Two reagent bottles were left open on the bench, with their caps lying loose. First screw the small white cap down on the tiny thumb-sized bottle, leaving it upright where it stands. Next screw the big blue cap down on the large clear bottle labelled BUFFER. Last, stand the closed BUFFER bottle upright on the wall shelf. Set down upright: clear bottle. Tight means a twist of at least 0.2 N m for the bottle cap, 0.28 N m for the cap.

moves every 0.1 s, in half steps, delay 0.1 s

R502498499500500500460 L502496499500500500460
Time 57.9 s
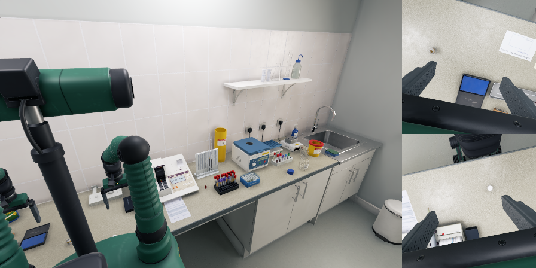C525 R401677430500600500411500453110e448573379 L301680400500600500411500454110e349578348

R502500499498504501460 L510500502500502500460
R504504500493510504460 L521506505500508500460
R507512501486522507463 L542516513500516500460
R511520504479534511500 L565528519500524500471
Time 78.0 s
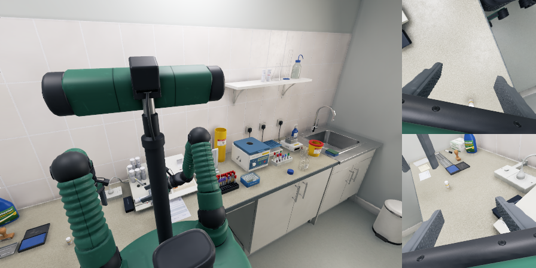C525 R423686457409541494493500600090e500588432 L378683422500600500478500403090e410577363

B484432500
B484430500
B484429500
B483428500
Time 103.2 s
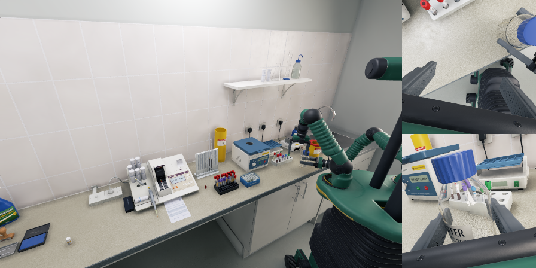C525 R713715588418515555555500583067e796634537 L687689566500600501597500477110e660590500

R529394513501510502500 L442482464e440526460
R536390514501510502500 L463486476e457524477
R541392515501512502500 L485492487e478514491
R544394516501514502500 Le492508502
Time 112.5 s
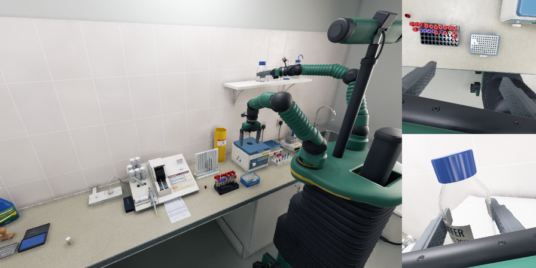C525 R609545622412514546547500588067e722539529 L582647529500600500596500529110e592556455

R473504576501512502500
R474508573501510502500
R475512566501508502500
R480514555500506500500
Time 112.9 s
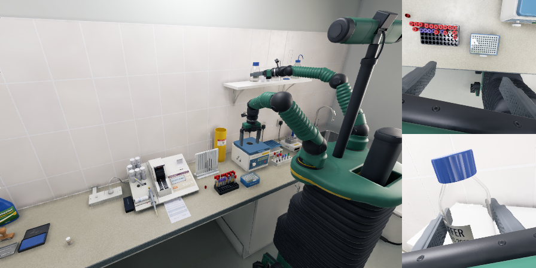C525 R603547638416514552553500585067e712547541 L582647529500600500596500529110e592555454

R489514537
R496514520501504502500
R503512505
R506510499
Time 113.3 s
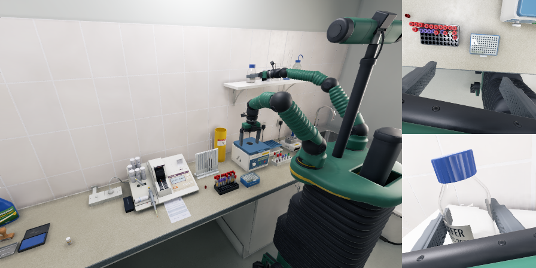C525 R599552645417514555555500583067e705554547 L582647529500600500596500529110e592555454

R507506496
R505504497
hold
hold
R504504498500500500533
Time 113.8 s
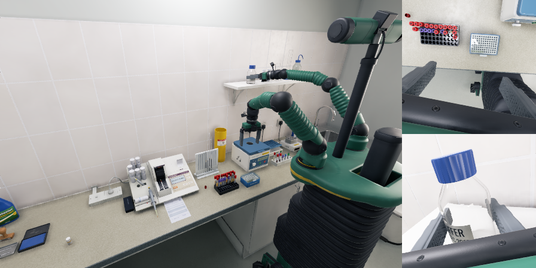C525 R599553645417513555555500583067e706554548 L582647529500600500596500529110e592555454

hold
hold
hold
hold
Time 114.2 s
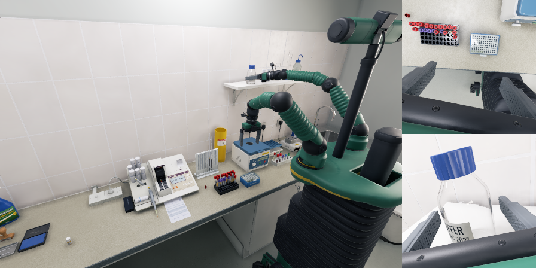C525 R599554645417514555555500583100e706554548 L582647529500600500596500529110e592555454

R505496497
R507496496
R514496493
R523494488500500500510
R539492476
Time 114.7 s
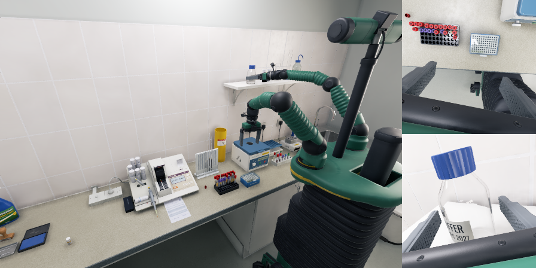C525 R600554644418514555555500583101e707553548 L582647529500600500596500529110e592555454

R556488465
R569488455
R578488450
R579490447
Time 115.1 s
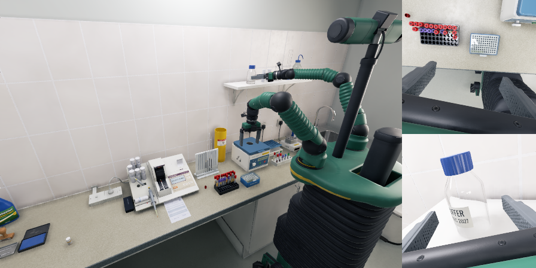C525 R611552637418513555556500583110e718546542 L582647529500600500596500529110e592555454

R576490451
R569492455
R560492459
R545494469
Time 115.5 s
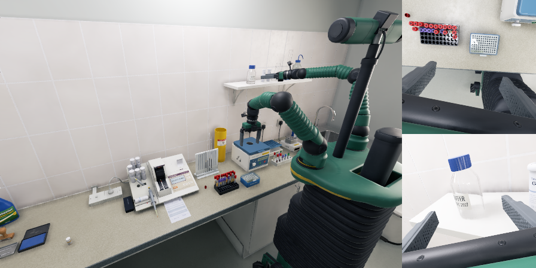C525 R626550628418513555556500583110e729539529 L582647529500600500596500529110e592556455

R530496480
R516498492
R508498498
hold
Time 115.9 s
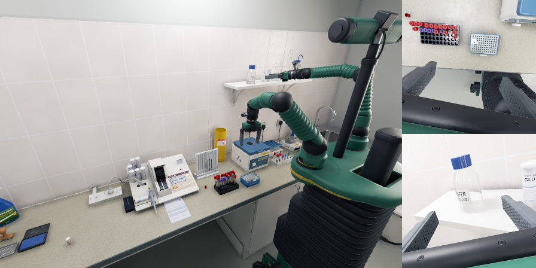C525 R630550624418514555555500583110e730536521 L582647529500600500596500529110e592556455

hold
hold
hold
hold
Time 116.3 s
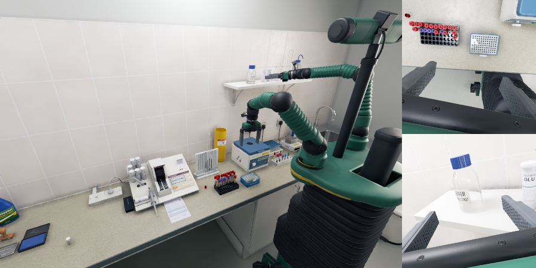C525 R631550624418514555555500583110e730536521 L582647529500600500596500529110e592556455

R503496496
hold
hold
R504496498
hold
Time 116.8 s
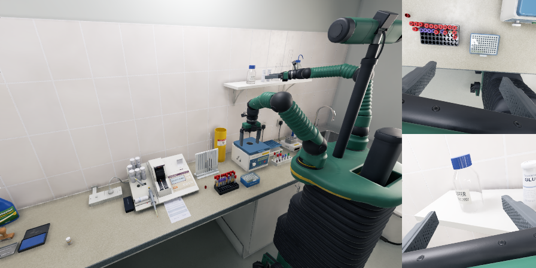C525 R630550624418514555555500583110e730536521 L582647529500600500596500529110e592556455

hold
hold
hold
hold
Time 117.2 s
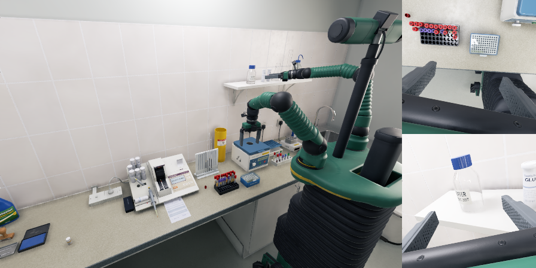C525 R630550624417514555555500583110e730536521 L582647529500600500596500529110e592556455

hold
hold
hold
hold
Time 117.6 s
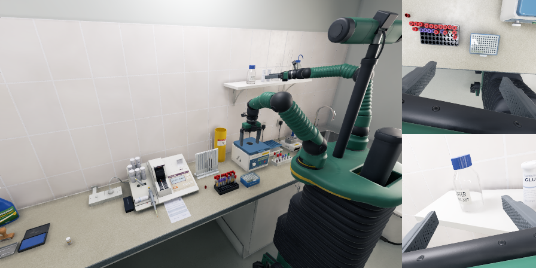C525 R630550624417514555555500583110e730536521 L582647529500600500596500529110e592556455

done
